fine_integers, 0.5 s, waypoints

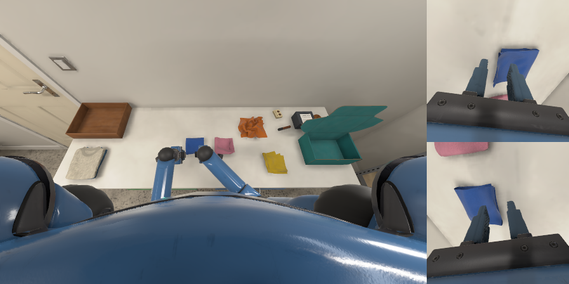R 421 66 97, 37 13 -92, -93 -5 -38, 32. L 415 190 97, 37 -8 -92, 93 5 37, 35. Base. Head 0 63. Camera 93 0 902, 46 0 -89, 0 -100 0
42086,6648,9652,-20324,18889,-2595,3243,41503,18983,9671,19401,20076,2914,3472,0,0,0,-1,10979

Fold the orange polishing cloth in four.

42122,6705,9566,-20322,18888,-2597,3243,41503,18973,9663,19359,20018,2966,3472,2,-2784,0,3,10980
